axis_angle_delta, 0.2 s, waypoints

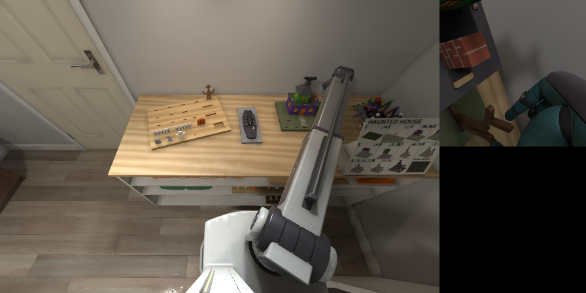R 824 -493 127, -8 -54 -84, 98 13 -18, 9, tips 21 27 122, 21 74 124, 5 29 74, -8 26 70, -18 29 63. Base. Head 0 57. Camera 24 170 800, 54 0 -84, 0 -100 0

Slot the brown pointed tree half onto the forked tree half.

position: 0.0 0.0 1.9; gripper: 0.8; thumb: 0.0 0.0 0.0; index: 0.0 -0.2 0.0; middle: 0.0 0.0 0.0; ring: 0.0 0.0 -0.2; little: 0.1 0.0 0.2
base: 0.0 0.0 0.0
